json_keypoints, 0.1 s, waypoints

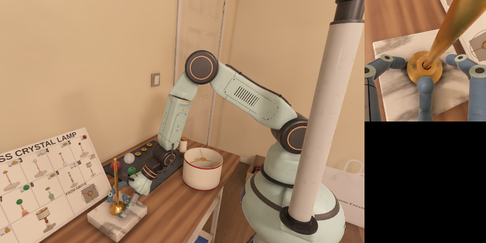R 469 336 41, 31 61 -72, 74 -64 -22, 60, tips 0 -45 140, 42 24 148, 18 -10 95. Base. Camera 13 726 612, 46 -81 -35, -86 -51 7
{"arm": {"points": [431.6, 262.2, 128.3, 439.9, 361.3, 50.2, 498.6, 310.4, 32.5], "thumb": [0.0, -44.9, 139.9], "index": [42.0, 23.9, 147.8], "middle": [17.7, -9.8, 94.9]}, "base": [0.0, 0.0, 0.000]}

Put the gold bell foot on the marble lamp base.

{"arm": {"points": [429.6, 251.3, 129.9, 438.3, 350.4, 52.2, 496.2, 300.5, 34.5], "thumb": [0.0, -46.1, 141.0], "index": [42.3, 24.3, 147.8], "middle": [17.9, -9.5, 95.8]}, "base": [0.2, 0.7, 0.001]}
